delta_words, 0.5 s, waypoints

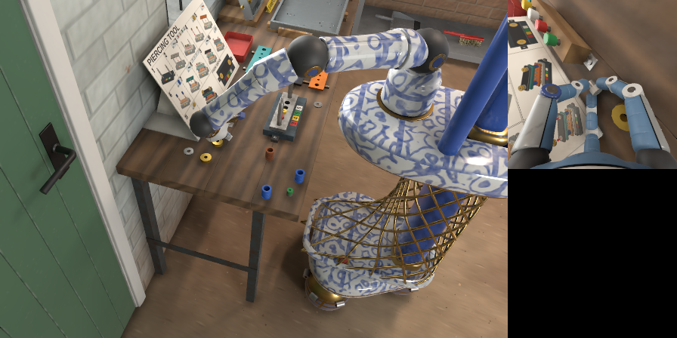R -65 966 1011, 12 71 69, -14 70 -70, 15, tips 0 -14 145, 15 7 146, -15 7 147. Base. Camera 1745, 4 75 66, 100 -5 0

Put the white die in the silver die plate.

R right 0 close 2t500498501i498501500m505500500
